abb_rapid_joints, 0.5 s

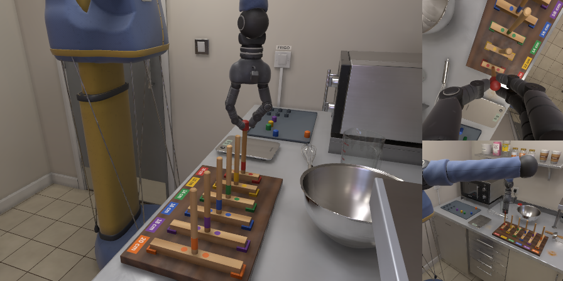R joints 110 64 -126 105 -71 4 -65, 677 -520 211, -2 1 -100, -97 -25 1, 9, tips 0 -15 176, 15 16 177, -15 17 178. Torso joints 915. Base. Camera 808 -1371 498, -25 89 -38, 96 27 0
MoveAbsJ [109.8,64.2,-125.7,105.3,-71.2,4.2,-65.2], vmax, fine, tool0;
g_MoveTo 8.9;
Set_thumb [0.0,-14.9,175.6];
Set_index [15.2,15.9,177.5];
Set_middle [-15.2,17.0,177.6];
Set_torso [915.3];
Set_base [0.0,0.0,0.0];

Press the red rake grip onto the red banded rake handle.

MoveAbsJ [109.4,64.1,-125.7,105.2,-70.9,4.0,-65.2], vmax, fine, tool0;
g_MoveTo 0.0;
Set_thumb [0.0,14.2,160.6];
Set_index [15.2,-7.9,166.6];
Set_middle [-15.2,-9.9,164.7];
